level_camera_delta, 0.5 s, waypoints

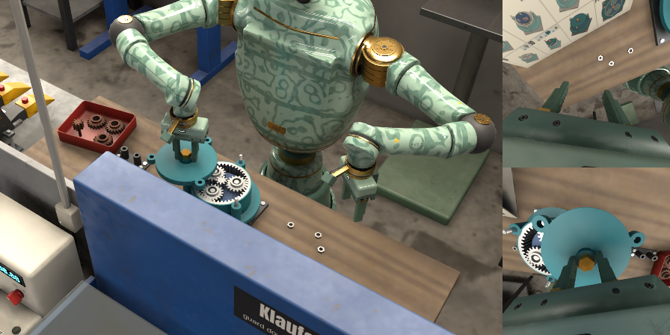R -136 1207 1242, 0 100 0, -98 0 20, 35. L 274 1184 1057, 1 100 0, -27 0 96, 63. Base. Camera 1404, 2 71 71, 100 -3 0

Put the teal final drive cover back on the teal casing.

R591494504500500500465 L501499500500501500500 B500500500
